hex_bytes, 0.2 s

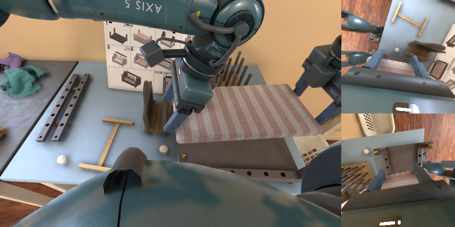R 317 277 239, 11 99 2, 7 1 -100, 76. L -4 274 220, -39 92 -2, -7 -1 100, 75. Base. Head -12 52. Camera 503, 0 79 61, 100 0 0

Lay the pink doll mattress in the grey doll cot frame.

9478A992B7E57F88D350A64385C8597AC8068BC511800800800800800
